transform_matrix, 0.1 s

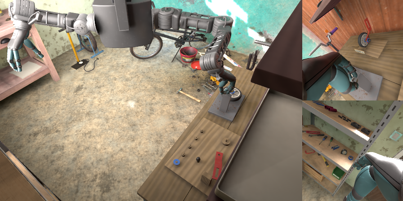R 454 -396 403, 9 12 -99, 85 -53 1, 96, tips 15 -12 123, 21 106 124, 4 106 125, -13 107 122. L 493 497 171, 1 0 -100, 27 -96 0, 11, tips 15 -34 124, 24 -61 126, 6 -59 125, -10 -43 57. Base. Camera 1237 128 882, -71 -1 -70, 5 100 -6
right matrix: 0.526 0.846 0.090 0.454 0.837 -0.534 0.118 -0.396 0.147 0.013 -0.989 0.403; gripper: 0.096; thumb: 0.015 -0.012 0.123; index: 0.021 0.106 0.124; middle: 0.004 0.106 0.125; ring: -0.013 0.107 0.122
left matrix: 0.963 0.270 0.007 0.493 0.270 -0.963 0.001 0.497 0.007 0.001 -1.000 0.171; gripper: 0.011; thumb: 0.015 -0.034 0.124; index: 0.024 -0.061 0.126; middle: 0.006 -0.059 0.125; ring: -0.010 -0.043 0.057
base: 0.000 0.000 0.000

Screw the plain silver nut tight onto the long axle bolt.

right matrix: 0.527 0.845 0.089 0.454 0.837 -0.534 0.117 -0.396 0.146 0.013 -0.989 0.403
left matrix: 0.894 0.448 0.000 0.457 0.448 -0.894 0.008 0.534 0.004 -0.007 -1.000 0.171; gripper: 0.000; thumb: 0.017 -0.042 0.121; index: 0.023 -0.055 0.124; middle: 0.006 -0.058 0.124; ring: -0.010 -0.043 0.056
